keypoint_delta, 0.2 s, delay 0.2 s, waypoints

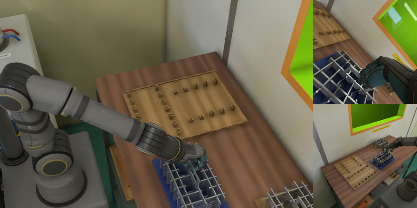R 96 903 629, 8 100 2, 95 -8 31, 0, tips 13 33 104, 18 44 106, 4 45 105. Base. Camera 1015, 0 72 69, 100 0 0

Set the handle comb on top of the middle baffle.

R501499500495501499503501502t500497501i500504500m500503500 B501500500
